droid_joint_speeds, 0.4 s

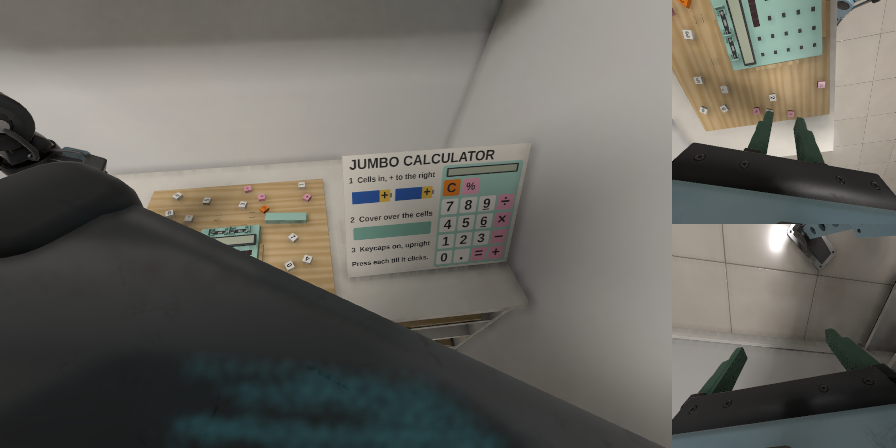R joints -3 28 -50 52 -163 22 -102, 40 -338 445, 1 0 -100, 62 79 0, 110. L joints 117 120 -100 126 -94 98 -74, 186 552 1038, 1 0 -100, -99 -17 -1, 30. Torso joints 505. Base. Head 26 52. Camera 98 33 1423, 55 27 -79, 44 -90 0

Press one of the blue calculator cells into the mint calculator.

[0.00, 0.00, 0.00, 0.00, 0.00, 0.00, 0.00, 0.00, -0.06, -0.27, -0.54, 0.47, -0.27, -0.42, 0.78, 0.73, 0.001, 0.000, 0.000, 0.000, 0.00, 0.00]
